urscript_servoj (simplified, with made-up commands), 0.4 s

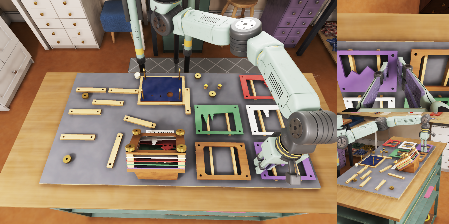R joints -38 105 93 48 77 98 3, 879 154 900, 1 -1 -100, -23 -97 1, 21. Torso joints 577. Base. Camera 997 -160 1508, -52 10 -85, 22 98 -2
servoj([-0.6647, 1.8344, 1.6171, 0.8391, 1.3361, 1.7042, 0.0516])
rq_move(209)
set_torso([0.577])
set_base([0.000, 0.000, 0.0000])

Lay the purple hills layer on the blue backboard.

servoj([-0.7852, 1.9055, 1.5503, 1.1350, 1.2688, 1.7187, -0.1402])
rq_move(222)
set_base([0.000, 0.000, -0.0001])
